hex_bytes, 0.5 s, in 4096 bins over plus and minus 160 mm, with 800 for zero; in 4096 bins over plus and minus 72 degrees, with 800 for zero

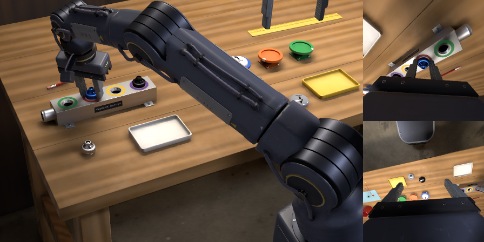R 240 586 1100, 0 100 0, -94 0 -33, 110. L -194 820 1160, 8 97 24, -96 0 29, 31. Camera 876, 1 61 79, 100 -2 0

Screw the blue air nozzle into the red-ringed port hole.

80180280080080080000080B8047FD87E7FAA02C6F
